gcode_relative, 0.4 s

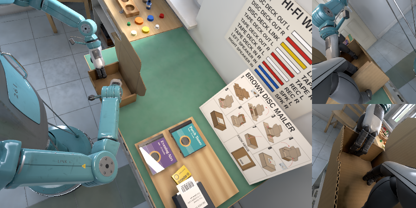R 441 4 797, 1 0 -100, 55 83 1, 81, tips 11 0 125, 21 98 126, 4 94 125. L 415 143 806, 0 -7 -100, -2 100 -7, 10, tips 16 -40 121, 20 -65 125, 4 -66 124. Base. Camera 289 -439 1660, 32 32 -89, 87 -47 14

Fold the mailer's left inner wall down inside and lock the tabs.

T1 G91 G1 X0.0 Y0.0 Z0.0 A0.0 B0.0 C0.0 S86.9
T2 G91 G1 X0.0 Y0.0 Z0.0 A0.0 B0.0 C0.0 S0.0
T2 M100 (thumb) 0.6 -9.3 -5.0
T2 M100 (index) 0.5 6.2 -2.3
T2 M100 (middle) 0.3 5.8 -0.6
